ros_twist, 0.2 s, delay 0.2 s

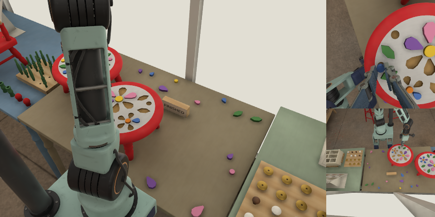R 253 271 199, 0 0 -100, 100 2 0, 19. Base. Camera -148 -296 917, 57 38 -73, 55 -83 -1

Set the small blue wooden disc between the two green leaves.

twist: {linear: {x: 0.004, y: 0.000, z: -0.026}, angular: {x: 0.00, y: 0.00, z: 0.00}}
gripper: {position: 0.000}
cmd_vel: {linear: {x: 0.000, y: 0.000}, angular: {z: 0.00}}
